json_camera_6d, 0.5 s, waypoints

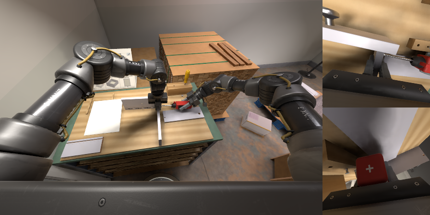R 134 -8 736, -76 53 38, 6 63 -77, 42. L -21 4 706, 0 61 79, 100 -5 4, 15. Base. Head 0 52. Camera 1514, 0 -61 -79
{"right": {"position": [0.134, -0.008, 0.736], "rotation": [0.648, 0.564, 0.512, 0.058, 0.633, -0.772], "gripper": 0.042}, "left": {"position": [-0.021, 0.004, 0.706], "rotation": [-0.063, -0.793, 0.606, 0.998, -0.049, 0.039], "gripper": 0.015}, "base": [0.000, 0.000, 0.000], "head": [0.000, 0.909]}

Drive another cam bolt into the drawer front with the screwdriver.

{"right": {"position": [0.150, -0.008, 0.736], "rotation": [0.647, 0.568, 0.509, 0.050, 0.634, -0.772], "gripper": 0.032}, "left": {"position": [-0.021, 0.005, 0.705], "rotation": [-0.058, -0.791, 0.609, 0.998, -0.046, 0.035], "gripper": 0.000}, "base": [0.000, 0.000, -0.001], "head": [0.000, 0.909]}
